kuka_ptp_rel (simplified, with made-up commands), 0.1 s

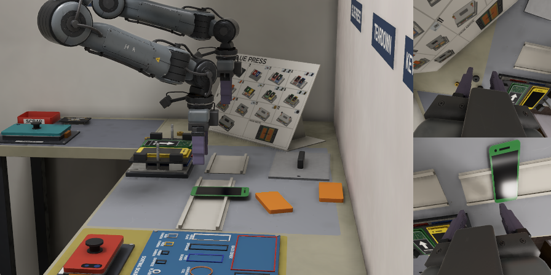R joints -29 21 -34 107 1 -72 37, 165 -137 83, 0 0 -100, 2 -100 0, 77. L joints -38 -7 15 119 -23 -80 7, 193 283 143, 0 0 -100, -1 -100 0, 42. Torso joints 765. Base. Camera 380 -1779 556, -12 96 -25, 99 12 -1

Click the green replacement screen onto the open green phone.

R: PTP_REL {A1 0.24, A2 -1.81, A3 4.84, A4 -1.88, A5 -3.87, A6 0.94, A7 -1.69}
